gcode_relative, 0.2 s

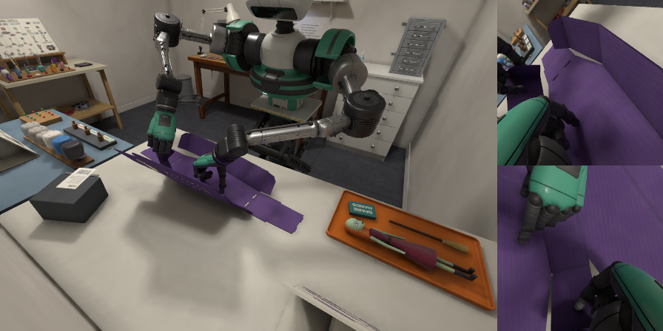R 578 -115 857, 14 -25 -96, 68 73 -9, 18, tips 10 20 124, 16 63 124, 7 43 73, -10 40 65, -21 40 59. L 540 52 797, 12 -1 -99, 7 100 0, 54, tips 15 0 124, 15 -94 126, 6 -44 74, -10 -40 66, -22 -39 59. Base. Camera 917 464 1272, -66 -47 -59, -60 80 3

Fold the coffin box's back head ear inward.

T1 G91 G1 X6.2 Y3.7 Z-5.0 A-0.2 B-2.4 C3.6 S5.3
T2 G91 G1 X0.0 Y0.0 Z0.0 A0.0 B0.0 C0.0 S39.0
T2 M100 (index) 0.6 0.9 0.3
